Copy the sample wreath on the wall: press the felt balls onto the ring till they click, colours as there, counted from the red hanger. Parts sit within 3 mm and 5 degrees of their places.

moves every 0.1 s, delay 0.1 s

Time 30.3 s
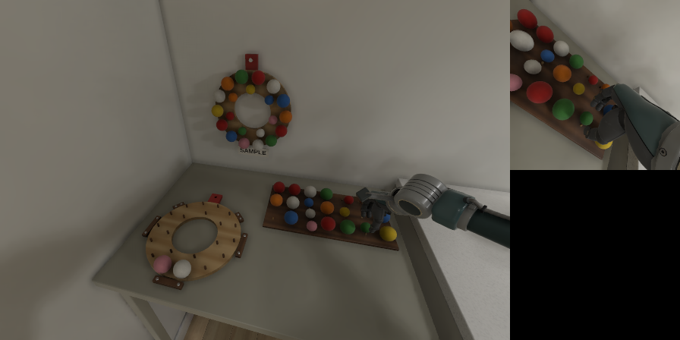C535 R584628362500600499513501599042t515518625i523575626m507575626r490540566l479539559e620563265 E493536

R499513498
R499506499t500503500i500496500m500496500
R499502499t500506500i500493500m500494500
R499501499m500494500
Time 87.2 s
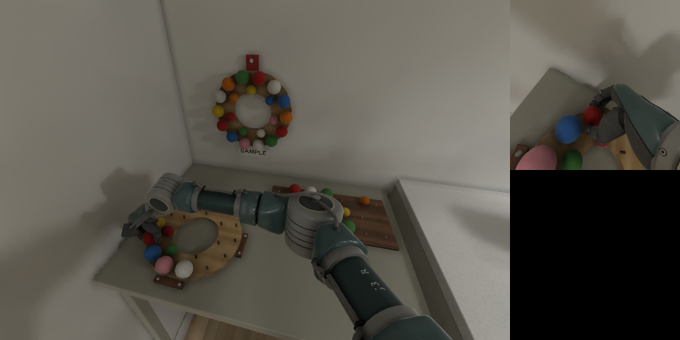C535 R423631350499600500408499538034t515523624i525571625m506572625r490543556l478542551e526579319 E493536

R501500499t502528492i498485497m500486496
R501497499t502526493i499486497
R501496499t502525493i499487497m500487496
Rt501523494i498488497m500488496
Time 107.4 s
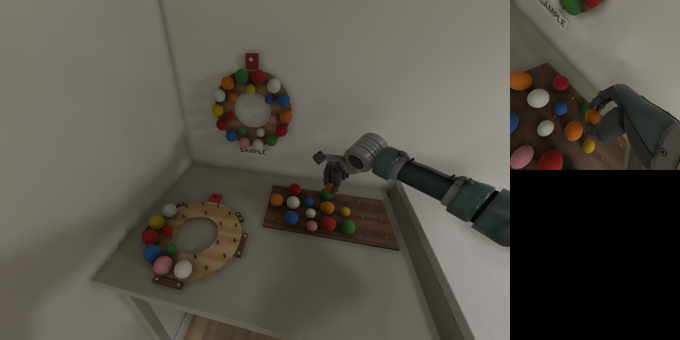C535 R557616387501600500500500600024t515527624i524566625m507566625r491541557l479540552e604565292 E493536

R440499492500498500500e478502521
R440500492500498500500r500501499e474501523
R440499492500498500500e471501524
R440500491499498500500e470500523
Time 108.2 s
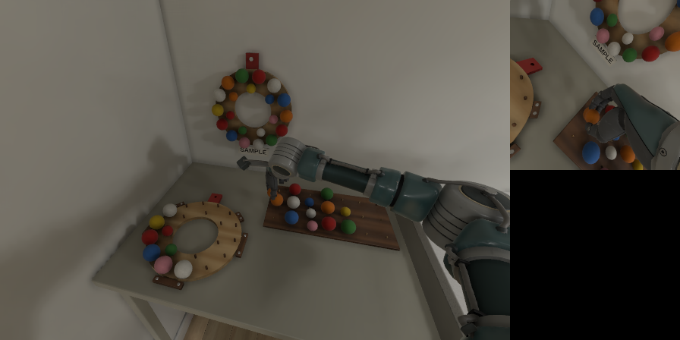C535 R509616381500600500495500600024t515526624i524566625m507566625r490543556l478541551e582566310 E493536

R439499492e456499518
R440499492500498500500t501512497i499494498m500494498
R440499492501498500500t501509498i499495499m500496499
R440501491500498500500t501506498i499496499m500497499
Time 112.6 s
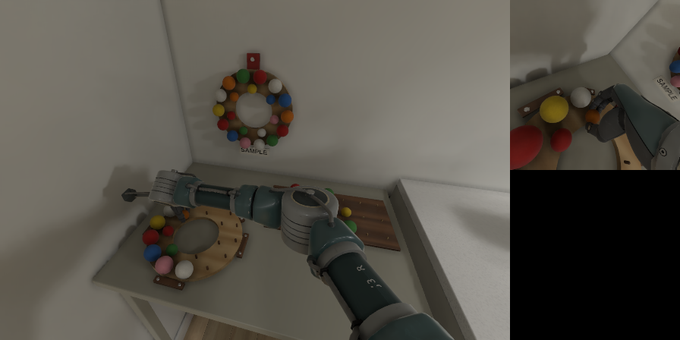C535 R441632372500600500486500599023t515527624i524565625m506565625r490543556l478542551e524575318 E493536

hold
hold
R500500498t502520494i499490497m500490496
R500502498t501509498i500496499m500496499
Rt500499500i500501500m500501500
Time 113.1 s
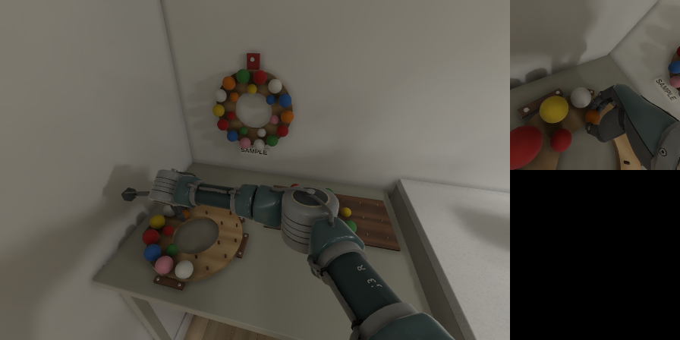C535 R441632372500600500486500599024t515527624i523565625m506565625r490543556l478542551e524575318 E493536

hold
Rt500499500i499502500m500502500
R500498499t500498500i500502500m500502500
R500492499t500496500i500504500m500503500
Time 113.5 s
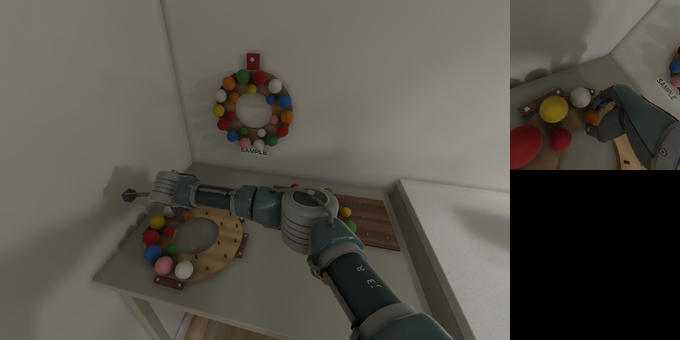C535 R441633372500600500486500599028t515525624i524568626m506567626r490543556l478542551e524575318 E493536

R501484499t500497500m500503500r500499502l500499501
R505471499t500494500i500508500m500508500r500498505l501497503e506483504
R512463500t500491500i500510500m500511500r500499504l500499504e515478505
R524466500500498500500r500497504l500499503
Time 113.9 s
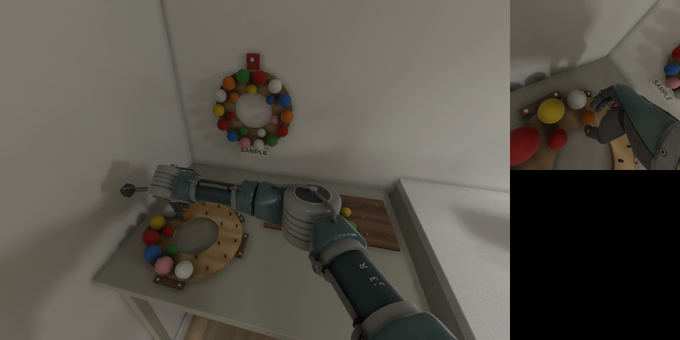C535 R442627372500600500486500599037t515520624i524573626m506572626r490542558l478540552e525572318 E493536

R536479501500497500500t500496500r500498504l500501504
R548490502500497499500i500501500l501499504
R555494502500497500500r500500502l501499504
R558498502500496500500r500500502e557499496
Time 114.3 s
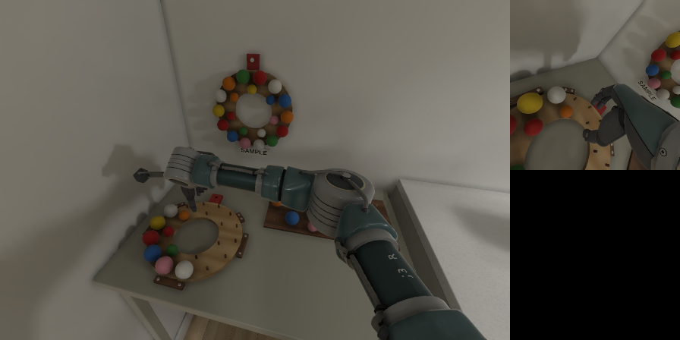C535 R455617373500600500483500599053t515513624i524581626m506581626r490540563l478540557e540568321 E493536

R559499502500496500500e557498492
R559499502500496499500r500501502e553498489
R558500502499497500500e550500486
R558500502499497500500e550500482
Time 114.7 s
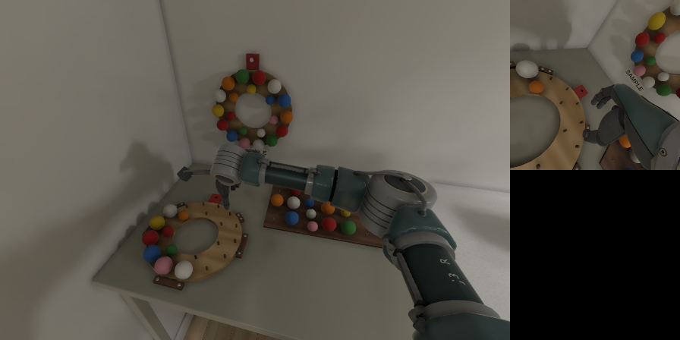C535 R479616375500600501478499598053t515513624i524581626m506581626r490540565l479539560e562567318 E493536

R558500502500497500500e547499480
R558499502500496499500
R558499502500496500500
R558499503500497500500
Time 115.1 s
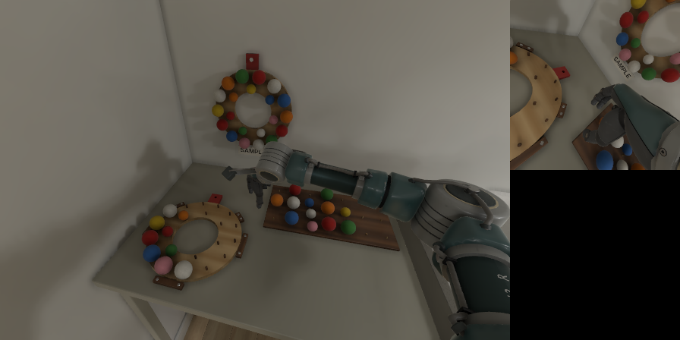C535 R502616376500600500474500596053t515513624i524581626m506581626r490540566l479539560e582566310 E493536

R559499503500497500500
R558500502500497500500e533495473
R559499502500497500500
R558498503500497500500
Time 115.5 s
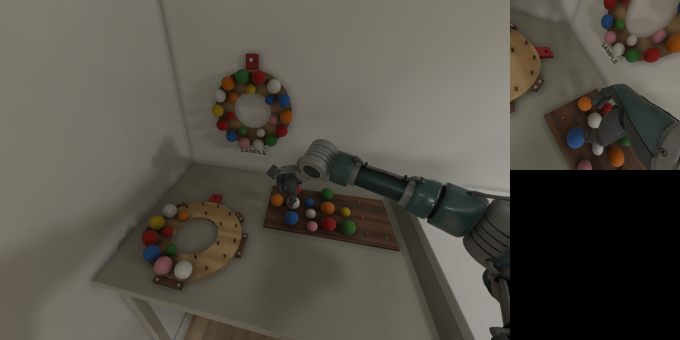C535 R526616378500600500469500595053t515513624i524581626m506581626r490540566l479539560e597566299 E493536

R557499503500496500500
R551503502500496499500
R544506501500497499500
R531509501500498500500
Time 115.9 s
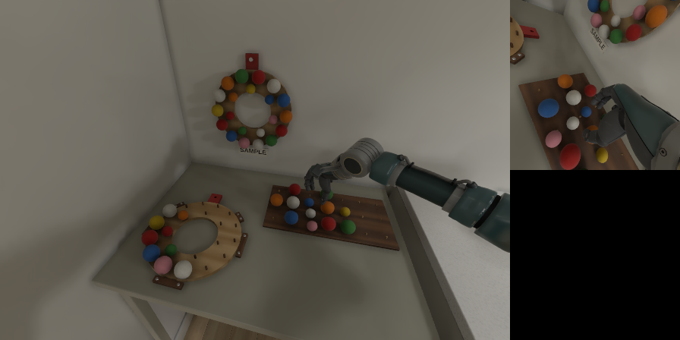C535 R549616379500600500464500593053t515513624i524581626m506581626r490540566l479539560e606565289 E493536

R520512500500498500500
R509509499
hold
hold
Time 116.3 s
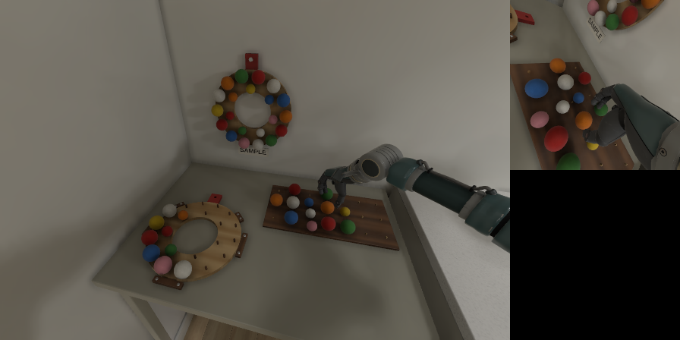C535 R559621380500600500462500592053t515513624i524581626m506581626r490540566l479539560e609566285 E493536

R499499499
hold
R500505499
R500517500
R500524500
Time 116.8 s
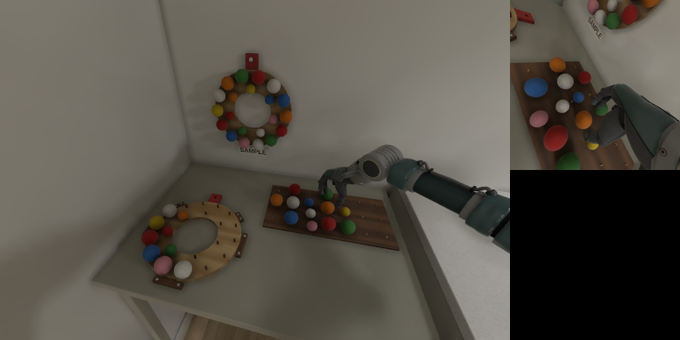C535 R559621380500600500462500592053t515513624i524581626m506581626r490540566l479539560e609567285 E493536

R499523500
R499516499e498502502
R499509499
R499504499t500505500i500495500m501494500
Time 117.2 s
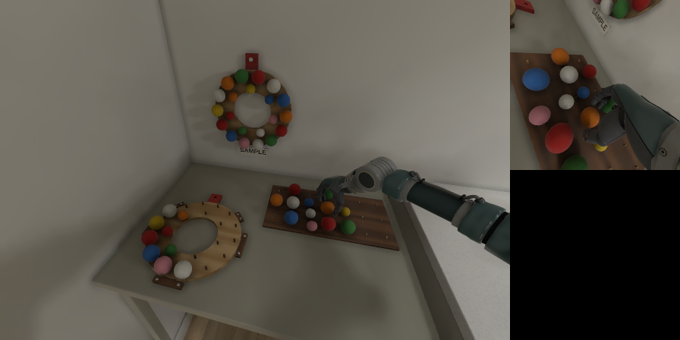C535 R559630380500600500462500592053t515513624i524581626m506581626r490540566l479539560e608569286 E493536

hold
R499501499t500505500i500495500m500494500
Rt500504500i500494500m500495500
Rt500504500
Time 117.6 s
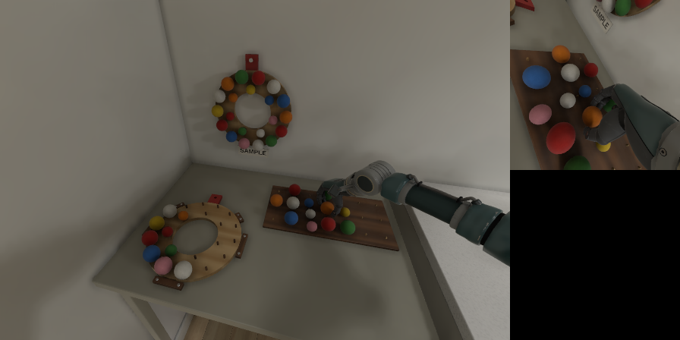C535 R559632381500600500462500592043t515518624i524576626m507575626r490540566l479539560e608570286 E493536

Rt500500499i500499500m500499500
R500495498t500507499i500497499m500497499r500500499l500500499
R500488498t501513498i499494499m500494498r500500497l501500497
R496477498t501517497i499492498m499492497
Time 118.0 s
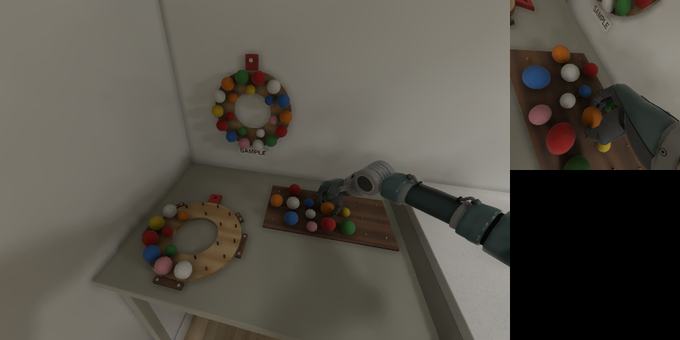C535 R559632381500600500462500592039t515519624i524573626m506573626r490540566l479539559e608569286 E493536

R490466499500499500500r500500497l501501497
R480464500500498500500t501517496i499490498m500490497r500500497l501500497
R468473500500497500500r500500497l500500498
R456485500500496500500r500500497l500500498
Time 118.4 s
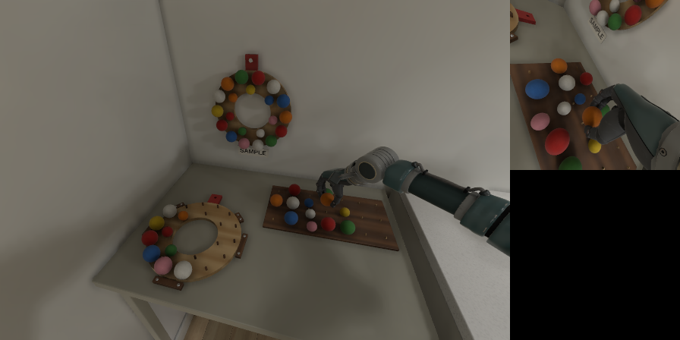C535 R556621381500600500461500592036t515521624i524572625m506571625r490540562l479539556e608567287 E493536

R446492501500495500500r500500497l500500498e480498524
R441496502500495500500
R439499501500495500500r500501498l500501498
R439499501500495500500
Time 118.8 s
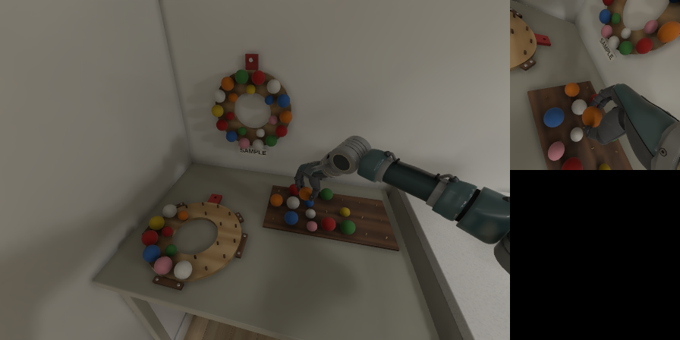C535 R536616381500600500455500589036t515521624i524572625m507571625r490540559l479539553e600566295 E493536

R439499501500495500500
R439499501500495500500r499501499l500501499e465499526
R439500501501496500500
R439499501501496500500
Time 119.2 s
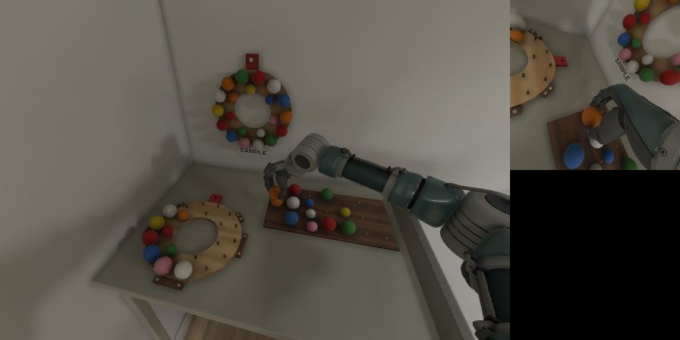C535 R512616382500600499449500586036t515521624i524572625m507571625r490541557l479541552e587567306 E493536

R439500501500496500500r500501499l500501500
R440499502500495500500
R440499501500495500500e452500518
R440499501501495500500e451498515
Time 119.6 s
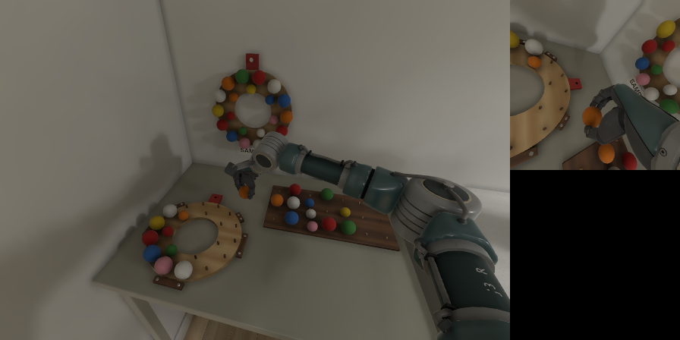C535 R488617383500600499444501583036t515521624i524572625m507571625r490542556l478542551e570567315 E493536

R439499501501496500500e448500512
R439500501501496500500e445502509
R439500501500495500500e443501505
R443500501501495500500e444499502
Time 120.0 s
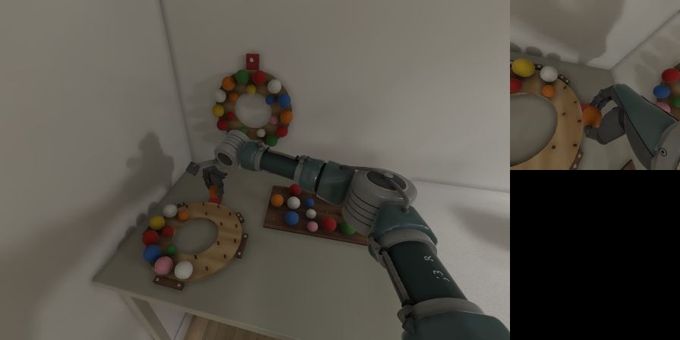C535 R464617383500600500439501579036t515521624i524572625m507571625r490542556l478542551e550567320 E493536

R450502501501495500500
R461505500501496501500
R473509499500497501500
R485508499
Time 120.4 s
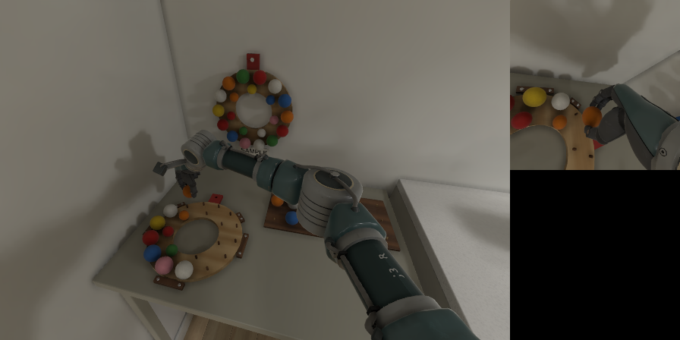C535 R444618384500600500434501575036t515521624i524572625m507571625r490542556l478542551e530567320 E493536

R494504499501499500500
hold
hold
hold
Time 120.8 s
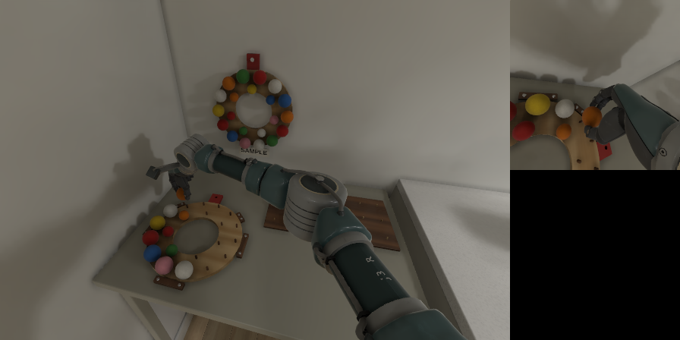C535 R440620384500600500432500573036t515521624i524572625m507571625r490542556l478542551e526568319 E493536

R501509499
R502518499
R502521499
R500516499
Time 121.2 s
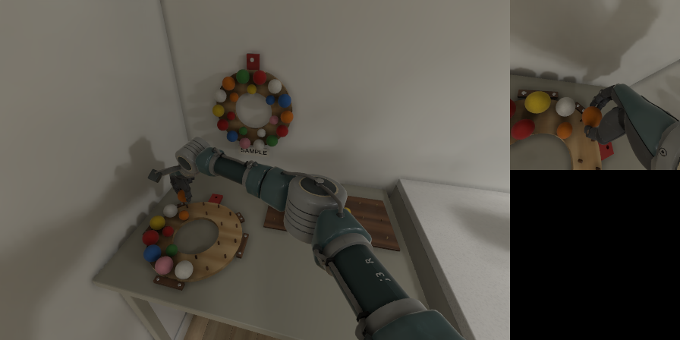C535 R441623384500600500432500573036t515521624i524572625m507571625r490542556l478542551e526570319 E493536

R499513498
R499512498t503522494i499489497m499489497
R500511499t504536488i498482495m499483494
R500511499t505544482i497477493m499478492
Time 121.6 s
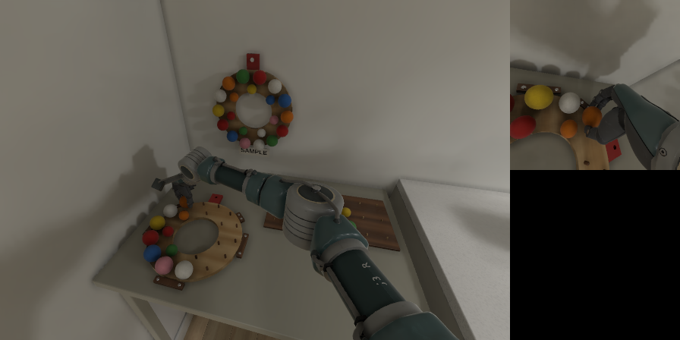C535 R441629384500600500432500573036t515521624i524572625m506571625r490542556l478542551e525574318 E493536

R500511498t505544481m499478491
R500514498i497476493r500501500
R500514499t505542483i498477493m500480492
Rt504539485i498479494
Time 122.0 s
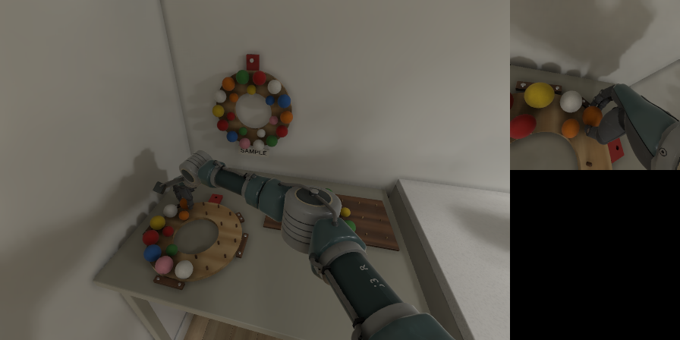C535 R440631385499600501432499573034t515522624i523572625m505570625r490543556l478542551e524575319 E493536

R501507499t503535488i499481495m500482494
R501502499t502531490i498483496m500485495r500500499
R500499499t502528491i498485496m500486495
R500496498t501525493i498487497m500487496
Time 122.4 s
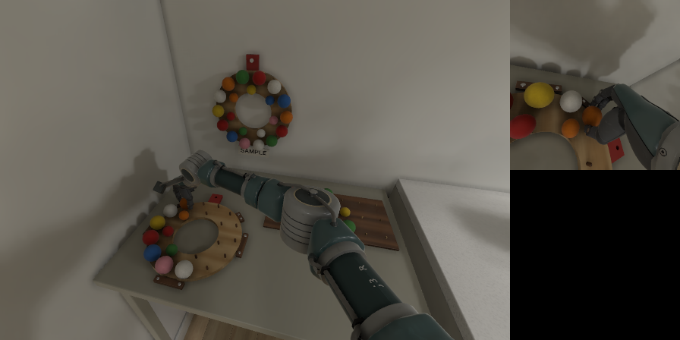C535 R440631385500600500432500573034t516522624i524571625m506570625r490543556l478542551e524575318 E493536

Rt501523494i499488497m500488496
hold
hold
R500499498t500512498i499494499m500494498
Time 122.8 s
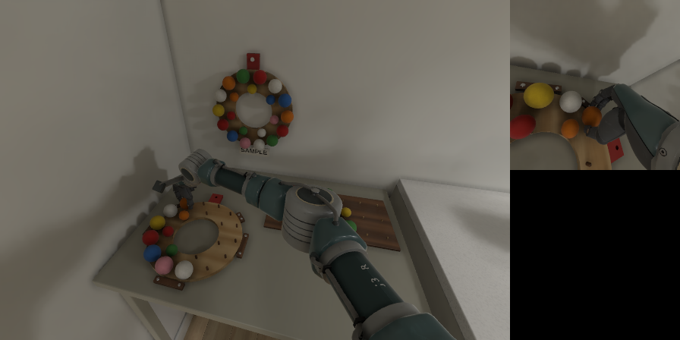C535 R441631384500600500432500574035t516521624i524572625m507571625r490543556l478542551e525575318 E493536

R500501498t500501500i499500500m499500500
R500502498t500499500i500501500m500501500
Rt500499500i500502500m500501500
Rt500498500i500502500m500502500
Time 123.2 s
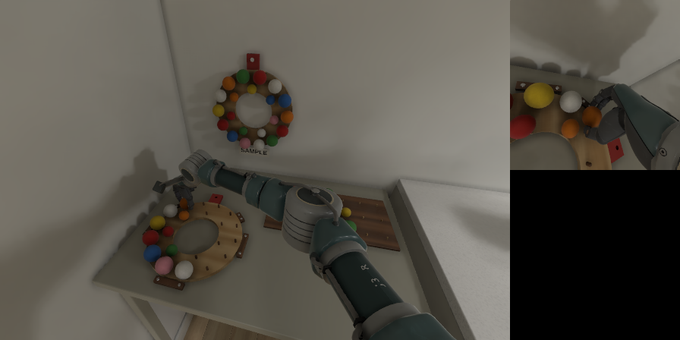C535 R441631384500600500432500574039t516519624i524574626m506573626r490543556l478542551e525575318 E493536

R500499498t500498500i500502500m500502500
R500492498t500493500i500507500m500509500r500499504l501498502e498493502
R501483499t500499500i500500499m500502500r500498504l501498503
R505473499500501500500t499502500i500498500m500499500r500499502l500499502
R512468497500502500500r500497504l500499505
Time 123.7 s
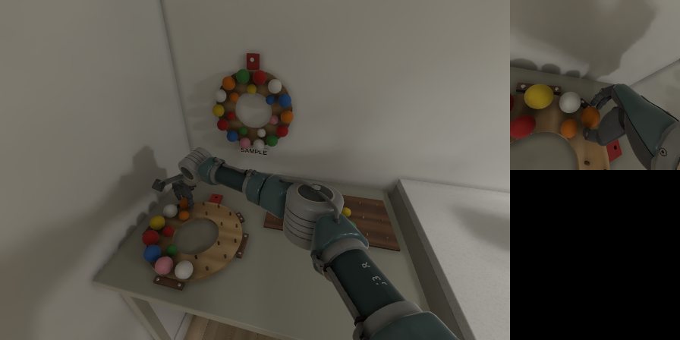C535 R441628384500600500432500574049t516515624i524578625m506579626r490542559l479540553e526573318 E493536

R525471497500505500500
R537480496500507500500r500498503
R549490496500508500500r500500502l500500502e549492502
R556495496500508500500
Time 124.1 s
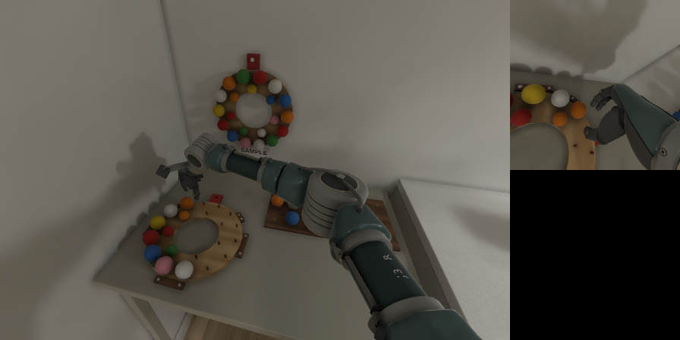C535 R450618384500600500437500578042t515518624i524575626m506575626r490539563l478539558e537568320 E493536

R560498495499508500500
R560499495499508500500r500501501l501500501
R560499495499509499500r500501501
R559500495500509499500r500501501e547498486
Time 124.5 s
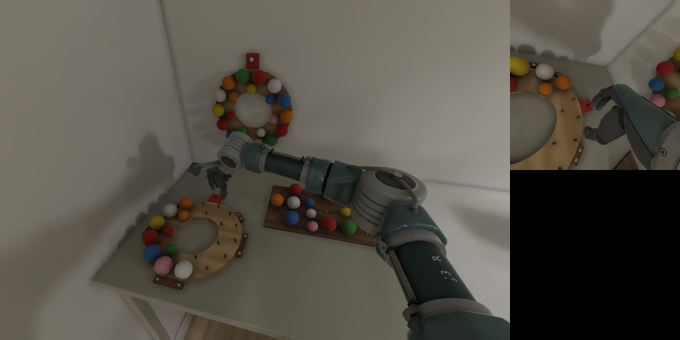C535 R473616383500600500446499584042t515518624i524575626m506575626r490539564l478539559e559566319 E493536

R559500495500508500500r500501501e545497484
R560500495500508500500
R560500495499508500500
R559500495499508499500
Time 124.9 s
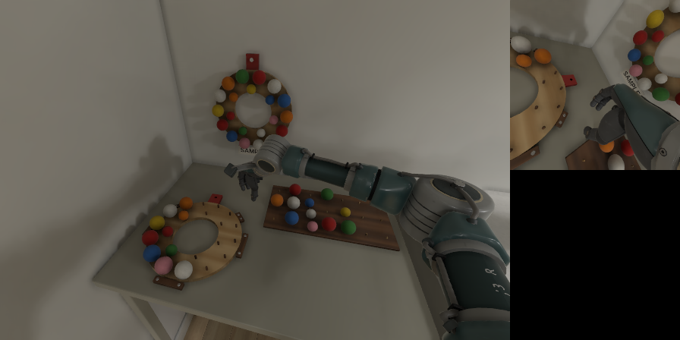C535 R497616381500600501457499590042t515518624i524575626m506575626r490540566l479539560e578566312 E493536

R559499495499508499500
R559499495500509500500e535497474
R560499495500509500500e534496472
R560500495500508500500e531496472
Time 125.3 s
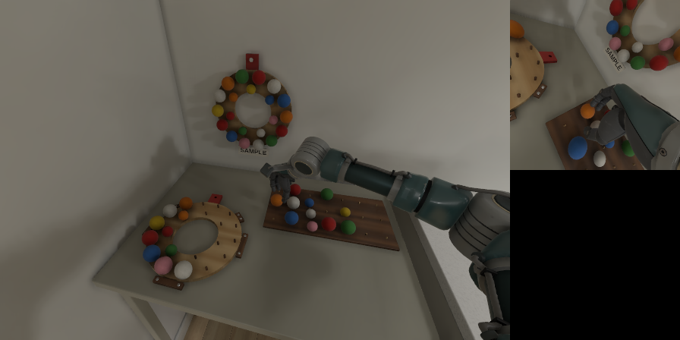C535 R521617380500600500467500595042t515518624i524575626m506575626r490540566l479539560e593566302 E493536

R560500495500508500500e529498471
R560499496500509500500
R559499496500509499500
R558499496500508499500
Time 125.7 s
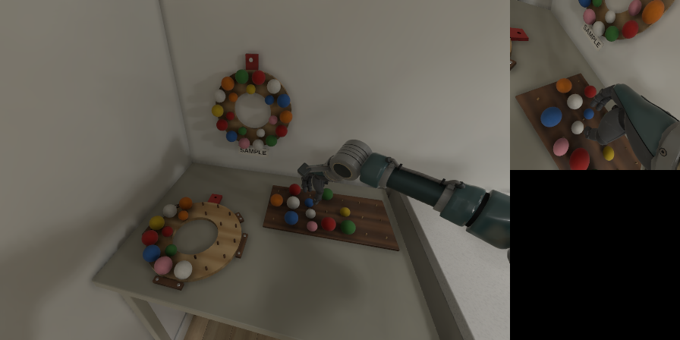C535 R546617379500600500479500598042t515518624i524575626m506575626r490540566l479539560e605564290 E493536

R552502496500508500500
R545506496500508500500
R532511497500507500500
R521513498500505499500
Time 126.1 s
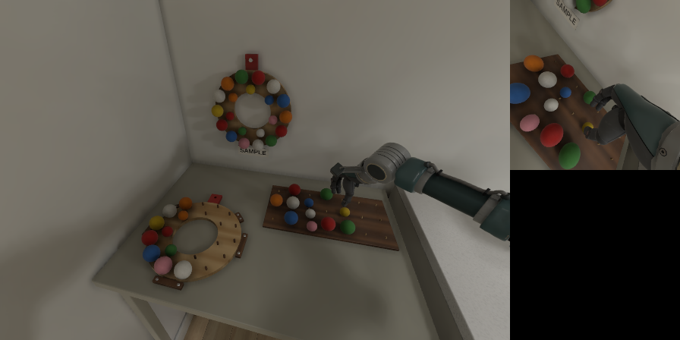C535 R567618378500600500490500600042t515518624i524575626m506575626r490540566l479539560e612564281 E493536

R509510498500503500500
R502504498
hold
R499499499500500499500
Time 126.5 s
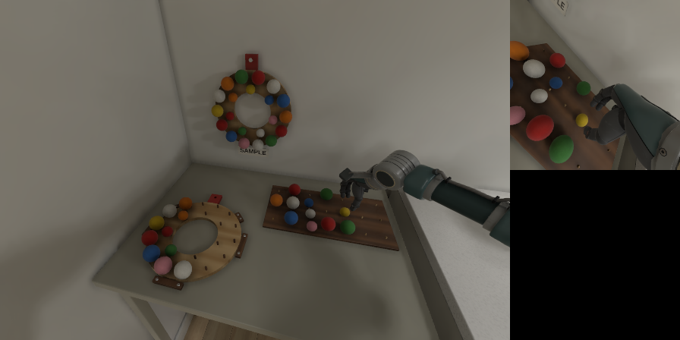C535 R573622378500600500495500600042t515518624i524575626m506575626r490540566l479539560e613565279 E493536

hold
hold
R498513499
R498525499e498503503
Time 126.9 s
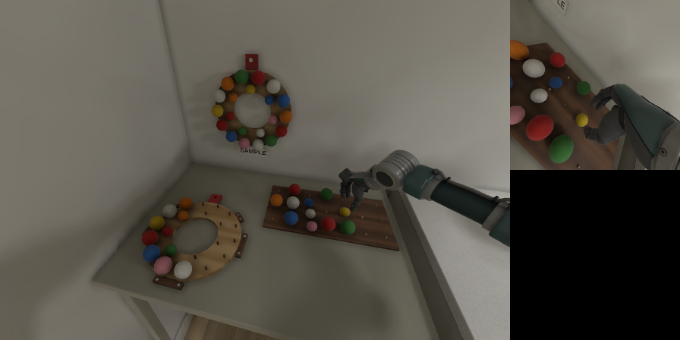C535 R573622378500600500495500600042t515518624i524575626m506575626r490540566l479539560e613565279 E493536

R498529499
R499520500
R499513499
R499507498t500503500i500497500m500496500
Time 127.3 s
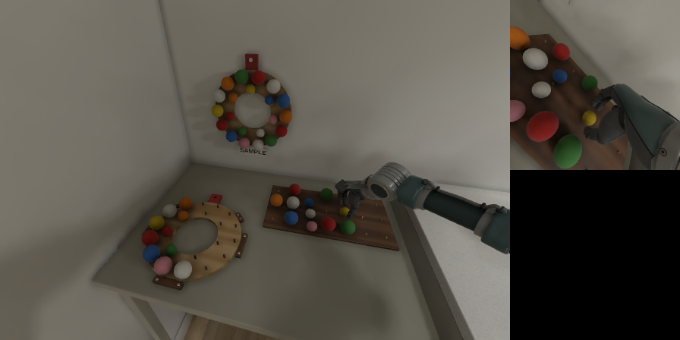C535 R573631378500600500495500600042t515518624i524575626m506575626r490540566l479539560e612567280 E493536

R499503498t500505500i500494500m500494500
Rt500505500m500494500
Rt500505500i500494500m500494500
Rt500504500
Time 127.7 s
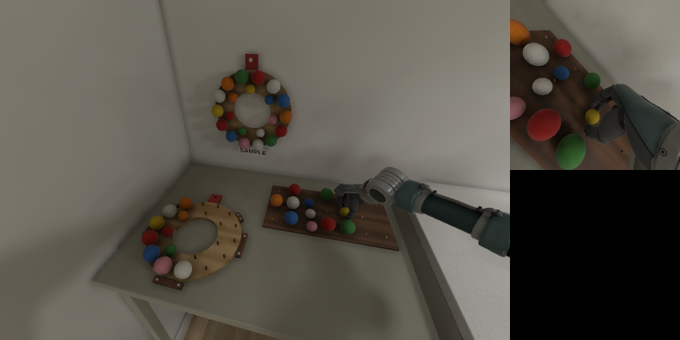C535 R573634378500600500495500600033t515522624i524570626m506570626r490540566l479539560e612567280 E493536

Rt500501499i500498499m500498499
R499498499t501507498i499496499m500496498r500500499l500500499
R499492499t501514496i499494498m500494497r500500497l500500497
R498483499t501517496i499492498m500492497
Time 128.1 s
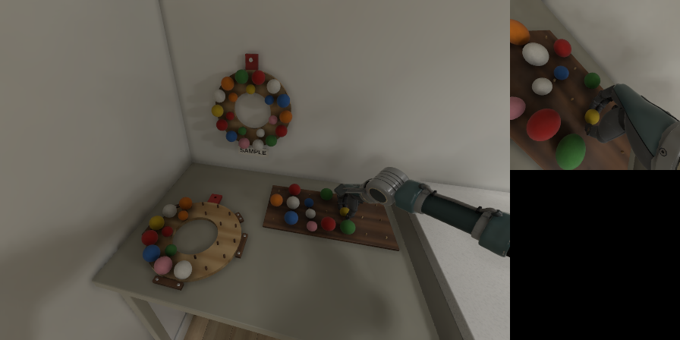C535 R573634378500600500495500600027t515525624i524567625m506567625r490541565l479539559e612567280 E493536

R493468499t501515496r500500497l501500497
R487459498i499492498r500500497
R476463499l501501498
R465477498500499500500r500500497l500500498
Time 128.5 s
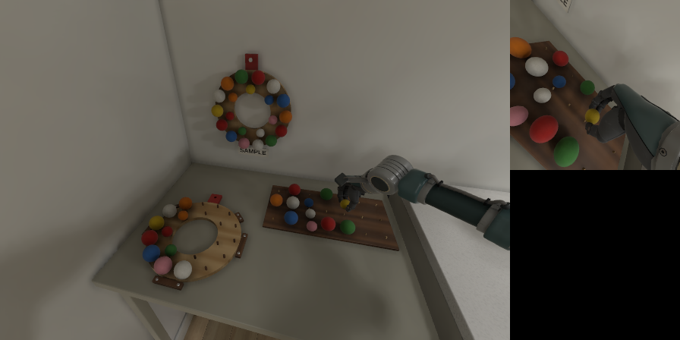C535 R571623378500600500495500600025t515527624i524566625m506566625r490540561l479539556e612565280 E493536

R452490499
R445495499500498500500r499501497l500500498e483500524
R441498499e478499529
R441498499
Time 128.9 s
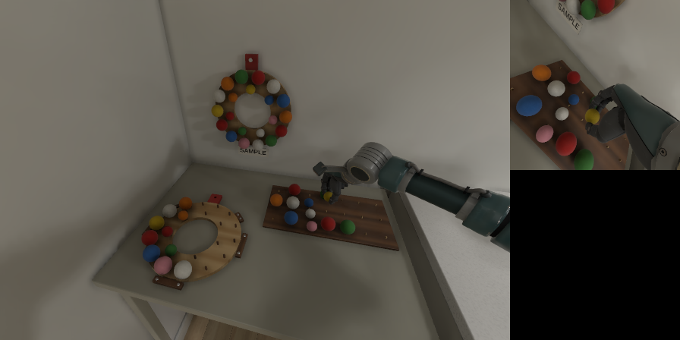C535 R554617377500600500494500600025t515527624i524566625m506566625r490540558l479540553e608565287 E493536

R442500498500499500500r500501499l500501499
R442499498
R442500498500499500500
R441499499500498500500r500501499l500501499e465502528
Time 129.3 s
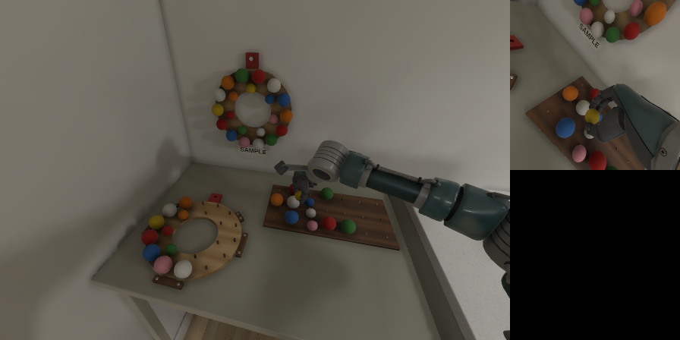C535 R531616377500600500493500600025t515527624i524566625m506566625r490542557l478541552e597564298 E493536

R441500499e464500526
R442500498e461501525
R442500498500499500500e457503524
R442499499e455502522
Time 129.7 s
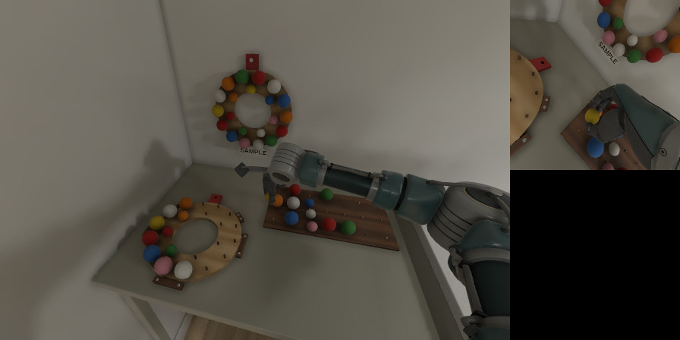C535 R508617377500600500491500600025t515527624i524566625m506566625r490542556l478542551e583566309 E493536

R442499499500499500500e455500519
R442499498501499500500
R442499498501498500500
R443500498
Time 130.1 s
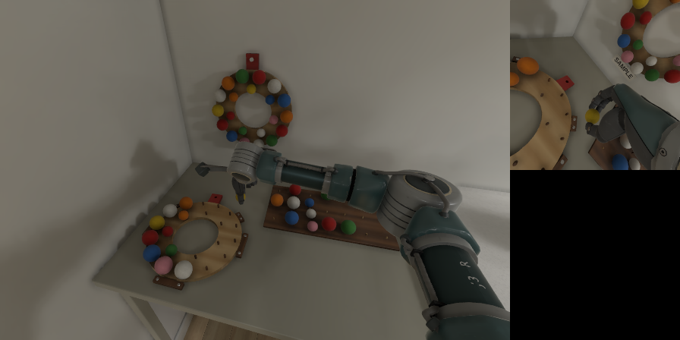C535 R485616376500600500489500599025t515527624i524566625m506566625r490542556l478542551e565566317 E493536

R449503499500499500500e452500508
R456506499500499500500
R468511499
R479514498
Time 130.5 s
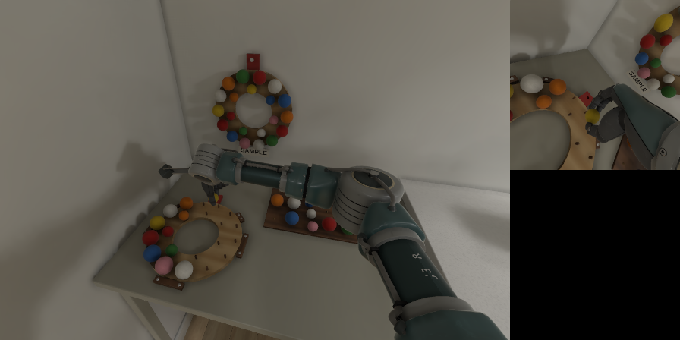C535 R464618376500600500488500599025t515527624i524566625m506566625r490542556l478542551e546566320 E493536

R490510499
R496503499
hold
hold
